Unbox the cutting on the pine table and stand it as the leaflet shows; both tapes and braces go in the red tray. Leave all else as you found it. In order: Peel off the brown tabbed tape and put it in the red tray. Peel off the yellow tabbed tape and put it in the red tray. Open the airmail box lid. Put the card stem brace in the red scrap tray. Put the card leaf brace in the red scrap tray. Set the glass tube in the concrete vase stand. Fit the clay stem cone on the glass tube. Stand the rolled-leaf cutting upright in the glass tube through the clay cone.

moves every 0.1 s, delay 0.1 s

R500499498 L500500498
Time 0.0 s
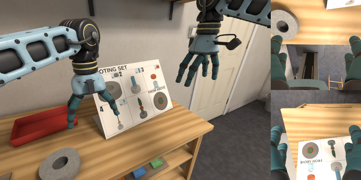C525 R552538351499600500412499452112t519434631i519566631m481566631r481434631e584511287 L468560327500600500588500548112t519566631i519434631m481434631r481566631e442524258 E473525

E510503
E535511
E569521
R499499499 L499499499 E600531
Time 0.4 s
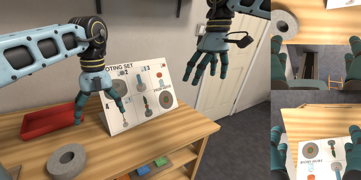C527 R566537344499600500407499463112t519434631i519566631m481566631r481434631e591510277 L480559331500600500593500537112t519566631i519434631m481434631r481566631e446523265 E479527

E619537
E620537
E603532
E570522
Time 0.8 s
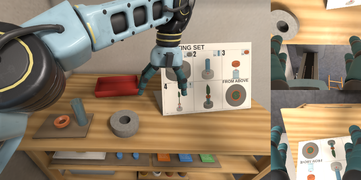C535 R614534300499600500401499511112t519434631i519566631m481566631r481434631e604507230 L532555329500600500599500489112t519566631i519434631m481434631r481566631e471520287 E508536

hold
hold
hold
hold
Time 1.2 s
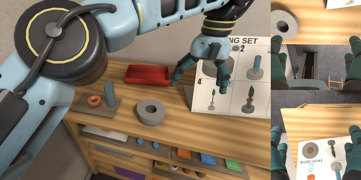C538 R622533286499600500403499524112t519434631i519566631m481566631r481434631e603506217 L545555325500600500597500476112t519566631i519434631m481434631r481566631e479519291 E515538

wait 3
R499498499 L498498499
R499493499e500494501 L498493499e500494500
R498486499e500487501 L498487499e500487500
R498479499e501479501 L499479499e501480500
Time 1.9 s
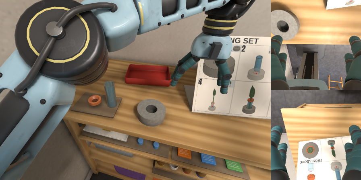C538 R622533285499600500403499524112t519434631i519566631m481566631r481434631e603506217 L545554325500600500597500476112t519566631i519434631m481434631r481566631e478519291 E515538

R498472499e500474501 L499473499e502475500
R499466499e499470503 L499466499e504473499
R499464499e498469504 L499464499e504472498
R499465499e499469503 L498466499e503472498
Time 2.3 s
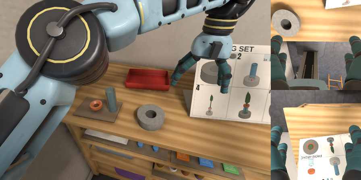C538 R622532285499600500403499524112t519434631i519566631m481566631r481434631e603506217 L545553325500600500597500476112t519566631i519434631m481434631r481566631e479519291 E515538

R499468499e499471502 L498468499e502472499
R499469499e500471502 L498470499e502472500
R498472500e501471501 L498471499e501472500
R498471500e501471501 L499472499e501472500
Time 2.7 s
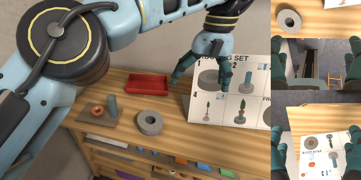C538 R622531285499600500403499524112t519434631i519566631m481566631r481434631e603505217 L545553325500600500597500476112t519566631i519434631m481434631r481566631e479519291 E515538

R498470499e500471501 L498470499e502472500
R499470499e500471501 L498471499e501472500
R499471499e500471501 L498471499e501472500
R499470499e500471501 L498471499e501472500
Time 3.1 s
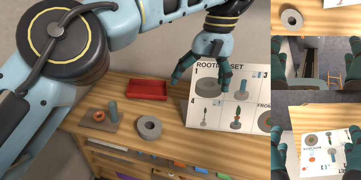C538 R622531285499600500403499524112t519434631i519566631m481566631r481434631e603505217 L545553325500600500597500476112t519566631i519434631m481434631r481566631e479519291 E515538

R498470499e500471501 L499470499e502472500
R498469499e500471501 L499470499e502472500
R498470499e501471501 L499470499e502472500
R499471499e501471501 L498471499e501471500
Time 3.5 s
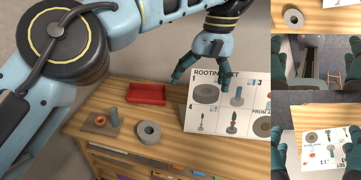C538 R622531285499600500403499524112t519434631i519566631m481566631r481434631e603505217 L545553325500600500597500476112t519566631i519434631m481434631r481566631e479519291 E515538

R499474499e502472500 L498474499e499471502
R499480499e502476499 L498480499e498475502
R498487499e502484499 L498487499e499484502
R498493499
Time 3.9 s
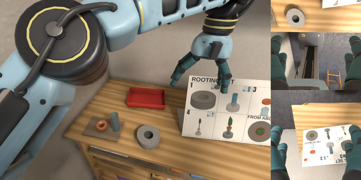C538 R622533285499600500403499524112t519434631i519566631m481566631r481434631e603506217 L545555325500600500597500476112t519566631i519434631m481434631r481566631e478519291 E515538

hold
hold
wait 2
B500499502
B499497508
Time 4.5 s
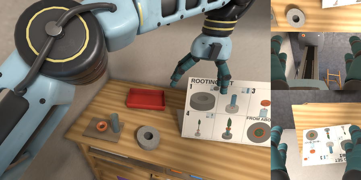C538 R622533285499600500403499524112t519434631i519566631m481566631r481434631e603506217 L545555325500600500597500476112t519566631i519434631m481434631r481566631e478519291 E515538

B498493517
B497490525
B496487532
B496484539
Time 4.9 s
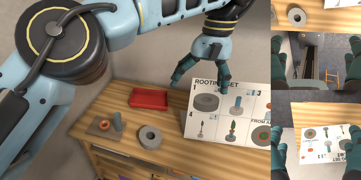C538 R622533285499600500403499524112t519434631i519566631m481566631r481434631e604506217 L545555324500600500597500476112t519566631i519434631m481434631r481566631e478519290 E515538

B495481546
B494479553
B494477559
B494474564
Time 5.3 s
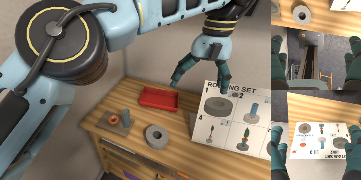C538 R622533285499600500403499524112t519434631i519566631m481566631r481434631e604506218 L545555325500600500597500476112t519566631i519434631m481434631r481566631e478519290 E515538

B493472569
B493470573
B493469577
B493468580
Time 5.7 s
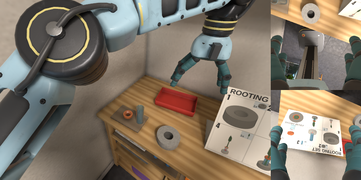C538 R622533285499600500403499524112t519434631i519566631m481566631r481434631e605506219 L545555325500600500597500476112t519566631i519434631m481434631r481566631e478519290 E515538

B492467583
B492466584
B492466585
B492466584
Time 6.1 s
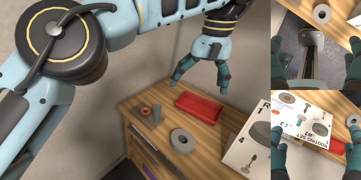C538 R622533285499600500403499524112t519434631i519566631m481566631r481434631e605506219 L545555325500600500597500476112t519566631i519434631m481434631r481566631e478519290 E515538

B492466584
B492466582
B492467580
B493469577
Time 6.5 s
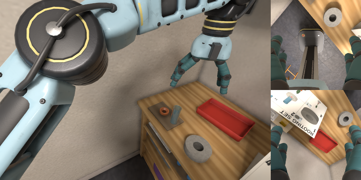C538 R622533285499600500403499524112t519434631i519566631m481566631r481434631e605506219 L545555325500600500597500476112t519566631i519434631m481434631r481566631e478519290 E515538

B493471574
B493472569
B494474564
B494476558
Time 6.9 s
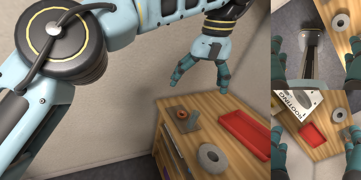C538 R622533285499600500403499524112t519434631i519566631m481566631r481434631e604506218 L545555325500600500597500476112t519566631i519434631m481434631r481566631e478519290 E515538

B495479552
B495482546
B496485539
B496487532
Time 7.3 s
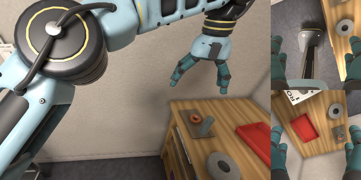C538 R622533285499600500403499524112t519434631i519566631m481566631r481434631e603506218 L545555325500600500597500476112t519566631i519434631m481434631r481566631e477519291 E515538

B497490524
B498494516
B499497508
hold
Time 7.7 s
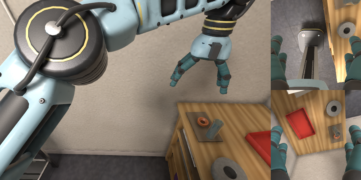C538 R622533285499600500403499524112t519434631i519566631m481566631r481434631e603506217 L545555325500600500597500476112t519566631i519434631m481434631r481566631e478519291 E515538

hold
hold
hold
E497500
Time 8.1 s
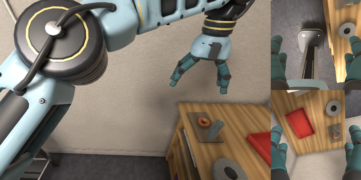C538 R622533285499600500403499524112t519434631i519566631m481566631r481434631e603506216 L545555325500600500597500476112t519566631i519434631m481434631r481566631e478519291 E515538

E482499
E455498
E422496
E390495
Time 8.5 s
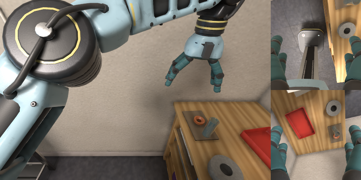C538 R616533297499600500401499514112t519434631i519566631m481566631r481434631e604506227 L534555328500600500599500486112t519566631i519434631m481434631r481566631e472519288 E509538

E366494
E352494
E349494
E359494
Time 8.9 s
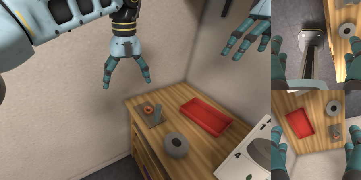C536 R561534347499600500409499459112t519434631i519566631m481566631r481434631e588506281 L476555330500600500591500541112t519566631i519434631m481434631r481566631e444520263 E477536

E380495
E411496
E446498
hold
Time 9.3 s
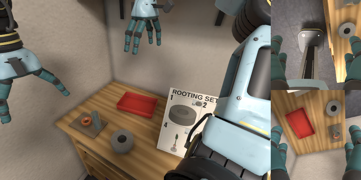C535 R497534361500600499440499420112t519434631i519566631m481566631r481434631e552507316 L430556305500600500560500580112t519566631i519434631m481434631r481566631e434520231 E448535

hold
hold
hold
hold
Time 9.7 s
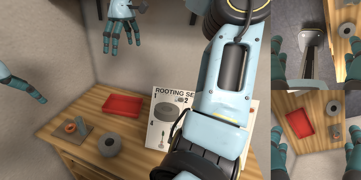C535 R489534360500600499444499417112t519434631i519566631m481566631r481434631e547507319 L426556301500600500556500583112t519566631i519434631m481434631r481566631e434520227 E445535

hold
R502511500t500506500i500494500m500494500r500506500
R505524502499499500500t500512500i500488500m500488500r500512500
R508542506t500512500
R511555509499498500500t500511500i500489500m500489500r500511500
R511563513499497500500t500511500i500489500m500489500r500511500
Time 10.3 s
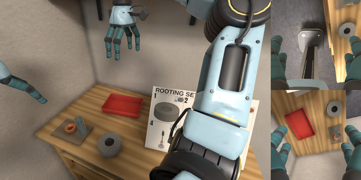C535 R490543362500600499445499416093t519446631i519555632m481555632r481445632e552511322 L426556301500600500556500583112t519566631i519434631m481434631r481566631e435520227 E445535

R512566516499497500500t500511500i500489500m500489500r500511500
R512566519499497500500t500511500i500489500m500489500r500511500
R513565522499497500500t500511500i500489500m500489500r500511500
R515563525499497500500t500511500i500489500m500489500r500511500
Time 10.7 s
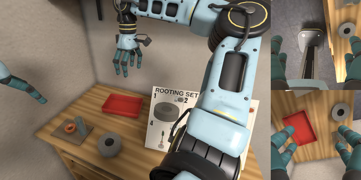C535 R494563367500600497448497415069t519458631i519544632m481544632r481456632e557519327 L426556301500600500556500583112t519566631i519434631m481434631r481566631e434520227 E445535

R518562527499497500500t500511500i500489500m500489500r500511500
R522560529500497500500t500512500i500489500m500489500r500511500
R527557530501496500500t500512499i500488499m500488499r500512499
R534552530501496499500t500506499i500488499m500488499r500512499
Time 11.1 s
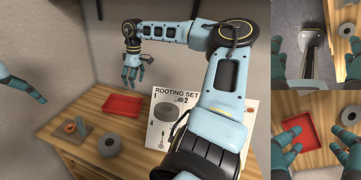C535 R499583376500600495451496413043t519472632i519531632m481531632r481469632e560528332 L426556301500600500556500583112t519566631i519434631m481434631r481566631e434520227 E445535

R542548529501496499500t500506500i500494500m500494500r500506500
R550541525502497498500i500495500m500495500r500505500
R556536521502497498500t500504500i500495499m500495499r500505499
R562529516502497498500t500513495i500479492m500479492r500521492
